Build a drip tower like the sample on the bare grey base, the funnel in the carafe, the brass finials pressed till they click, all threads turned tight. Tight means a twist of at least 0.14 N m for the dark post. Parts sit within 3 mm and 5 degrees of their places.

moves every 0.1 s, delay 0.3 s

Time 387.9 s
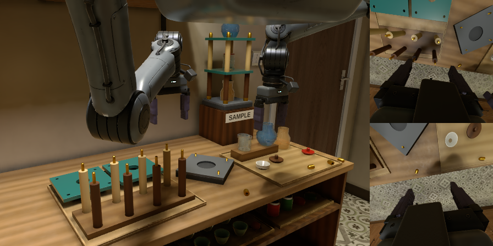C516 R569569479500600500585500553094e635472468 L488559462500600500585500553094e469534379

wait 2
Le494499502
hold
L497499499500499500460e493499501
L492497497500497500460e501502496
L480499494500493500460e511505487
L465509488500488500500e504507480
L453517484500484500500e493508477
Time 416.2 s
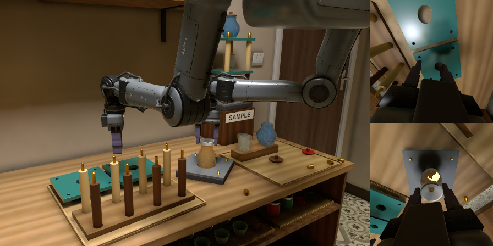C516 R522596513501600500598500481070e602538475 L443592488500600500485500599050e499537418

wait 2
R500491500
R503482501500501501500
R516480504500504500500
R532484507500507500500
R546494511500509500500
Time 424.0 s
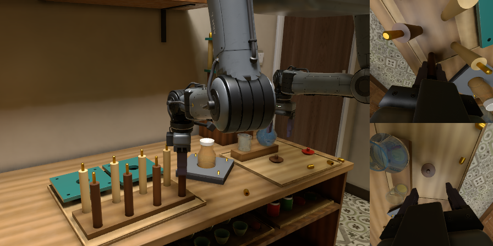C516 R594591530500600500577500436072e628529447 L498597458500600500501500600023e522527372

L500487500
hold
hold
hold
hold
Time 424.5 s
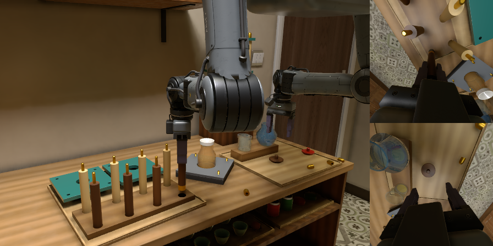C516 R594591529500600500577500436072e628529447 L498589457500600500500500600023e517526370

B500494500
B501482500
L503500502500500500500 B503469500
B504458500
B504450500
B504444500
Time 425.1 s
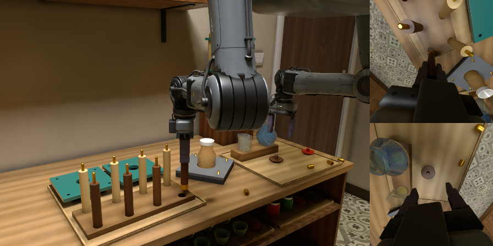C516 R602591535500600500577500436072e634529452 L506589463500600500500500600023e523526375

B504439501
B505438501
B505440500
B504445500
B504451500
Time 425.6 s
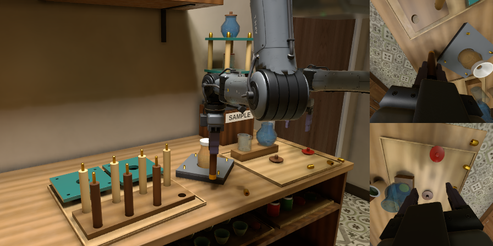C516 R628591555500600500577500436072e659529470 L532589483500600500500500600023e548526393

B503460500
B502471500
B501483500
hold
L498500499
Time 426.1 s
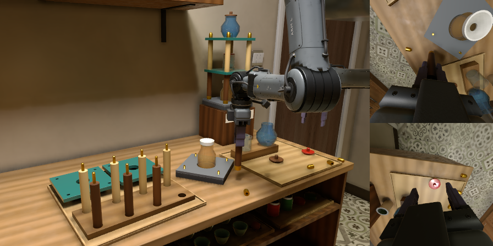C516 R647591568500600500577500436072e679529485 L551589496500600500500500600023e568526408

L498500499
hold
hold
hold
hold
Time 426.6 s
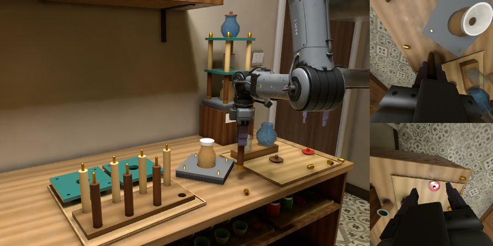C516 R647591568500600500577500436072e680529486 L551589496500600500500500600023e570526409

hold
L499495502500491500500
L498491505500480500500
L496492513500468500500
L494495519500457500500
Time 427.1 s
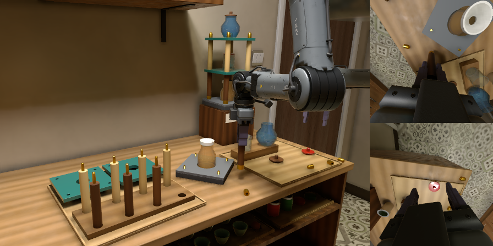C516 R647591568500600500577500436072e681529486 L551588496500600500495500600023e569526409

L493497522500450500500
L493498521500448500500
L494497521500448500500
L493497521500448500500
L493497522500449500500
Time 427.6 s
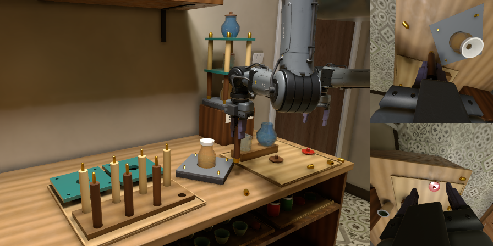C516 R647591568500600500577500436072e681529486 L548586506500600500423500564023e560530420

L493498522500453500500
L495502517500466500500
L497505512500480500500
L499504505500491500500
hold
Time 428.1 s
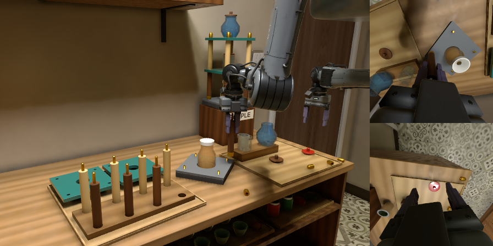C516 R647591568500600500577500436072e681529486 L544585518500600500402500478023e553531435

L499500500
L500500500500500500500
L500500501
L498503506
L496505511
L498506509501499500500
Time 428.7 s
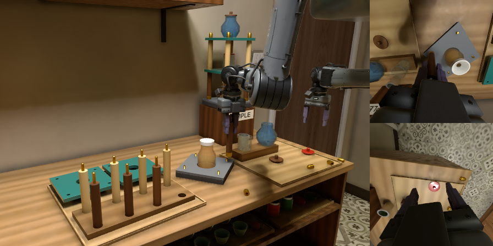C516 R647591568500600500577500436072e681529486 L544586519500600500404500473023e554532437

L499506504
L500506500500500500500
L499506500
L499508500
L500510500
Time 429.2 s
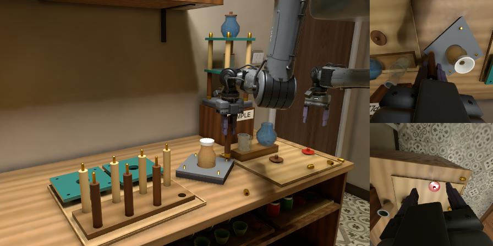C516 R647591568500600500577500436072e681529486 L543589523500600501404500473023e559532441

hold
L500503500
hold
hold
L500503500500524500500
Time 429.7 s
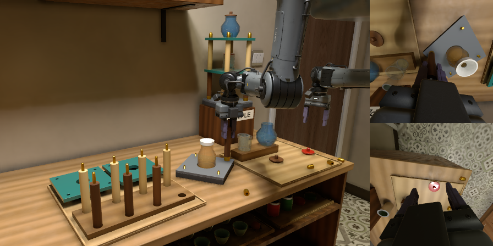C516 R647591568500600500577500436072e681529486 L543592523500600501404500473023e562532442

L500503500500548501500
L500503500500556501500
L500503500500557501500
L500503500500558501500
L499503500500557501500
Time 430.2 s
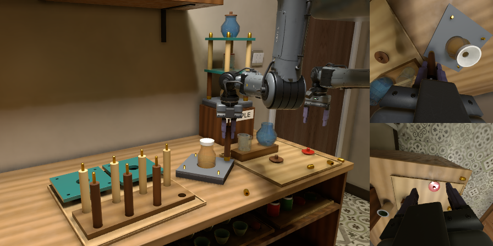C516 R647591568500600500577500436072e681529486 L543592523500600501404500529023e564532439

L499503500500557501500
L499503501500558501500
L500503501501558501500
L500503501501557501500
L499503501501557501500
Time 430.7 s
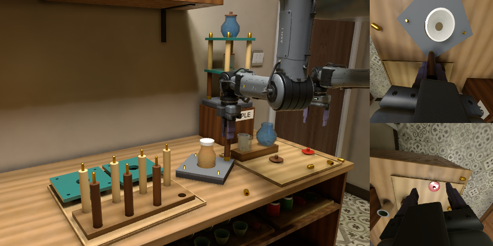C516 R647591568500600500577500436072e681529486 L542592523501600500482500598023e566532436

L500503501501558501500
L500503501501558501500
L500503501501557501500
L500503501501557501500
L500503501501557501500
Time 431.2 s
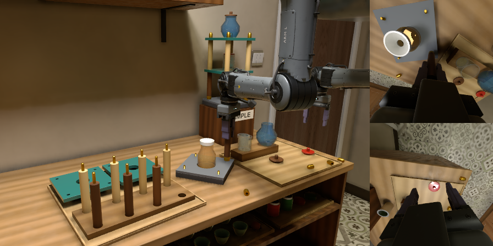C516 R647591568500600500577500436072e681529486 L543592523500600500579500562023e568532436

L500503501501557500500
L500503501501558500500
L500503501501558500500e495500510
L500503501501558500500
L501503501501557500500
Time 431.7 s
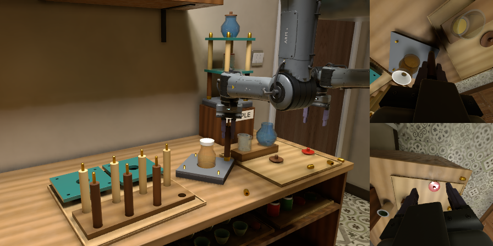C516 R647591568500600500577500436072e681529486 L543592523500600500586500449023e568532440

L501503500501557500500
L500503500501558500500e492500506
L500503500501558500500e493501501
L500503500501557500500e494501498
L500503500501557500500e494501497
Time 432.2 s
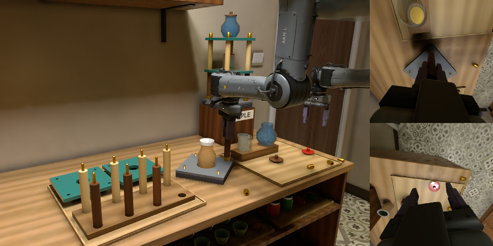C516 R647591568500600500577500436072e680529486 L543592523500600500506500400023e567532446

L500503500501558500500e494500496
L500503500501557500500e494500496
L500503500501557500500e494501496
L500504500500553500510e494501496
L500504500501533500509e494501496
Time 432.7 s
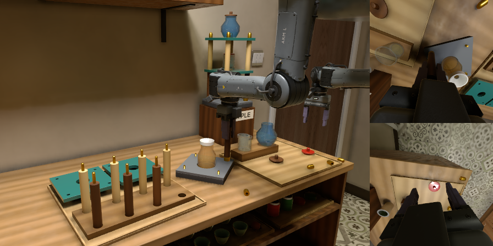C516 R647591568500600500577500436072e681529486 L543592523500600500415500448023e567532446

L500504500501512500500e494501496
Le494500497
hold
L499499500
hold
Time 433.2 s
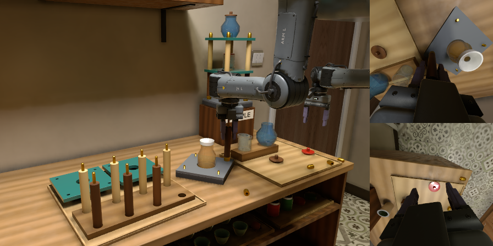C516 R647591568500600500577500436072e681530486 L543594523500600501400500497032e566532446

hold
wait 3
L500500500500476500500
L500500500500452500500
L501500500500444500500
L501500500500444500500
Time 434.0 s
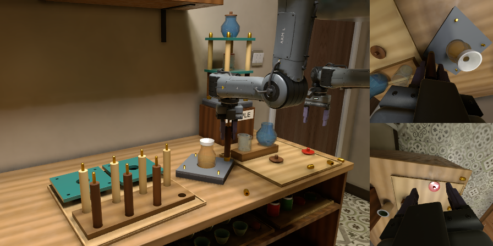C516 R647591568500600500577500436072e681529486 L542593523500600501402500482032e566532445

L500500500500444500500
L500500500500444500500
L500500501501444500500
L500500501501444500500
L499500500500443499500
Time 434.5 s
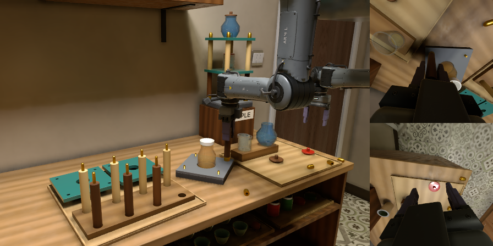C516 R647591568500600500577500436072e681529486 L543593523500600500470500405032e568532439

L499500500500444499500
L500500500500444500500
L500500500500444500500
L500500500500444500500
L500500500500444500500
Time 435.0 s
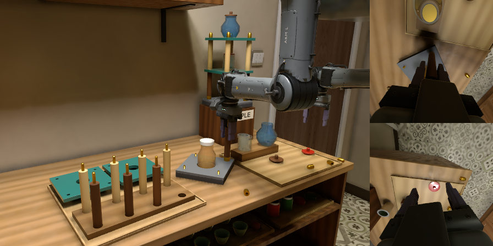C516 R647591568500600500577500436072e681529486 L543593523500600501571501429032e568532436

L499500500500444499500
L499501500500443499500
L500501500499444500500
L500500500499444500500
L499499500500444500500
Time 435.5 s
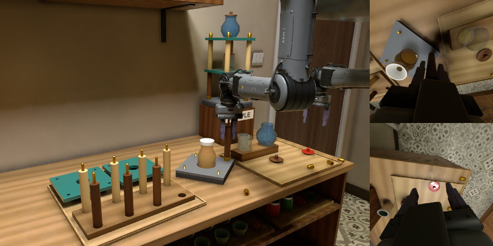C516 R647591568500600500577500436072e681529486 L542593523500600501596499530032e567532436

L500500500500444500500
L500500499500443500500e496500513
L500500500500443500500
L501500500500444499500
L500500499500444499500
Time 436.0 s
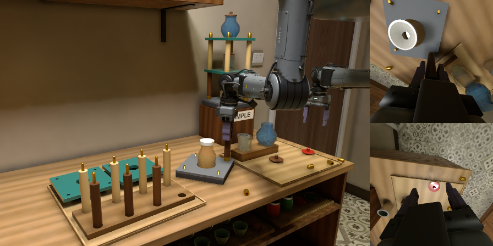C516 R647591568500600500577500436072e681529486 L542593523500600501518499598032e564532440

L500500499500444500500e497500505
L500500501500444500500e497500500
L500501499499444500500e498500499
L500500500500444499500e500499499
L500500500500444500500e501500500
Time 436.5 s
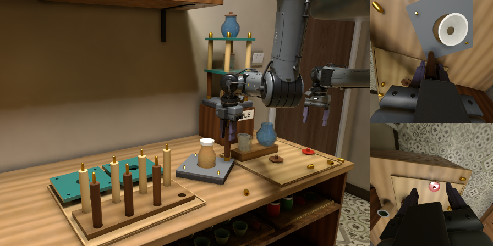C516 R647591568500600500577500436072e681529486 L542593523500600501421499562032e563532445

L501500500500447500468e500500499
L500500500500467500500
L500500500500489500500
L500500500
hold
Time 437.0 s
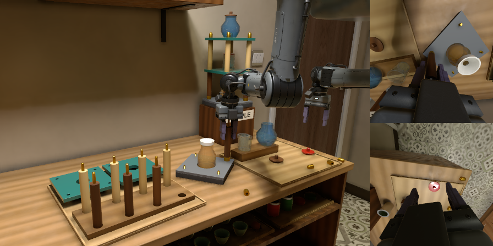C516 R647591568500600500577500436072e681529486 L543593523500600501403500474032e563532445

hold
hold
hold
L500500500500524500500
L500500500500548500500
L500500500500556500500
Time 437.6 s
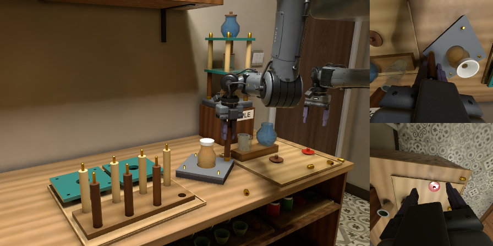C516 R647591568500600500577500436072e681529486 L542593523500600501404500473023e563532445

L500500500500557500500
L499500500500557501500
L499500500500557501500
L499500500500557501500
L499500500500556501500
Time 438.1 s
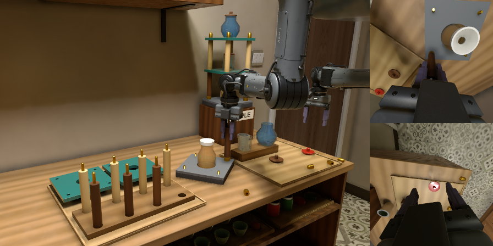C516 R647591568500600500577500436072e681529486 L543593523501600501426500567023e565532439

L499500501500556501500
L499500501501556501500
L499500501501556501500
L499500501501556501500
L499500501501556501500
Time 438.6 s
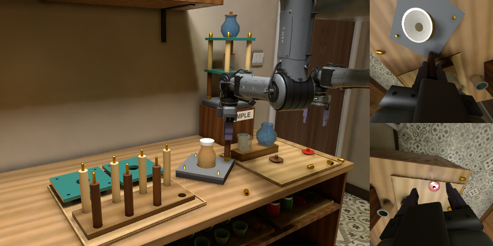C516 R647591568500600500577500436072e681529486 L543593523501600500526500597023e567532436

L500500502501556501500
L500500502502556501500
L500500502502556500500
L500500502501556500500
L500500501501556500500
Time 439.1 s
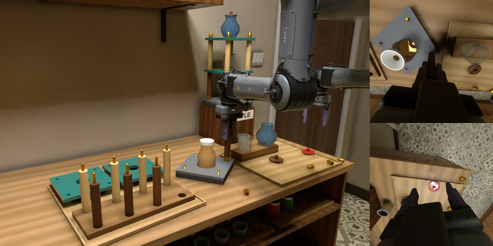C516 R647591568500600500577500436072e681529486 L543593523500600500598500522023e567532436

L500500501501556500500
L501500501501556500500
L501500501501556500500
L501500501501556500500e495500513
L501500501501556500500
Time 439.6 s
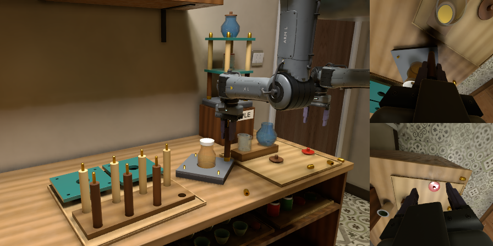C516 R647591568500600500577500436072e681529486 L543593523500600500565500424023e567532440

L501500501501556500500
L501500500501556500500e497500502
L501500500501556500500e499500497
L500500500501556500500e499500498
L500500500500556500500e500500497
